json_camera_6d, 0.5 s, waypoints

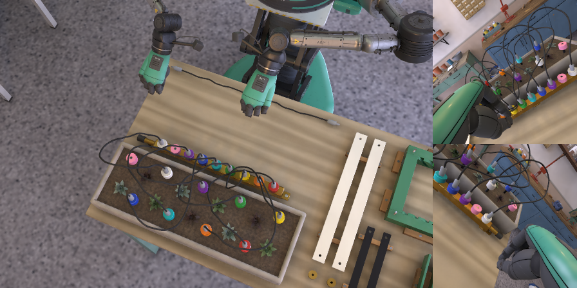R -173 -169 1462, -7 40 92, -37 84 -39, 0, tips 15 42 125, 16 53 126, 7 44 74, -10 40 66, -21 39 59. L 87 -95 1309, -5 45 89, 42 -80 43, 0, tips 15 -41 124, 17 -52 126, 6 -44 68, -10 -41 60, -21 -40 55. Base. Camera 1413, -7 -36 -93
{"right": {"position": [-0.173, -0.169, 1.462], "rotation": [0.926, 0.366, -0.089, -0.371, 0.842, -0.391], "gripper": 0.000, "thumb": [0.015, 0.042, 0.125], "index": [0.016, 0.053, 0.126], "middle": [0.007, 0.044, 0.074], "ring": [-0.010, 0.040, 0.066], "little": [-0.021, 0.039, 0.059]}, "left": {"position": [0.087, -0.095, 1.309], "rotation": [-0.907, -0.396, 0.146, 0.418, -0.800, 0.431], "gripper": 0.000, "thumb": [0.015, -0.041, 0.124], "index": [0.017, -0.052, 0.126], "middle": [0.006, -0.044, 0.068], "ring": [-0.010, -0.041, 0.060], "little": [-0.021, -0.040, 0.055]}, "base": [0.000, 0.000, 0.000]}

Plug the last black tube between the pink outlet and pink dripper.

{"right": {"position": [-0.146, -0.219, 1.506], "rotation": [0.828, 0.473, 0.301, -0.372, 0.865, -0.337], "gripper": 0.000, "thumb": [0.015, 0.047, 0.123], "index": [0.017, 0.049, 0.124], "middle": [0.007, 0.044, 0.068], "ring": [-0.010, 0.040, 0.061], "little": [-0.021, 0.040, 0.055]}, "left": {"position": [0.212, -0.097, 1.380], "rotation": [-0.797, -0.165, 0.581, 0.432, -0.828, 0.357], "gripper": 0.000, "thumb": [0.016, -0.044, 0.123], "index": [0.018, -0.049, 0.125], "middle": [0.006, -0.044, 0.068], "ring": [-0.010, -0.040, 0.061], "little": [-0.021, -0.040, 0.055]}, "base": [0.000, 0.000, 0.000]}
